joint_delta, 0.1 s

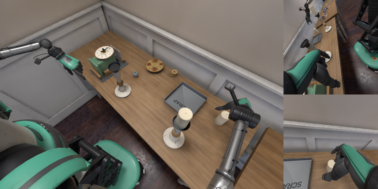R joints 54 69 -51 69 71 -44 47, 599 -539 217, 28 32 -90, 76 -66 0, 53, tips 15 0 125, 15 93 126, 6 43 74, -10 40 66, -21 39 59. L joints 81 79 -88 105 119 -64 -68, 403 281 204, -1 1 -100, -10 100 1, 60, tips 15 5 124, 15 -98 125, 7 -43 74, -10 -40 66, -21 -39 59. Torso joints 329. Base. Camera 174 -375 794, 42 33 -84, 51 -86 -8

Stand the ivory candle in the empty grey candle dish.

R452495500444496570543501t499501500i500500500m500500500r500500500l500501500 L500500500499500500500501t500500500i500501500m500500500r500500500l500500500 B500500500
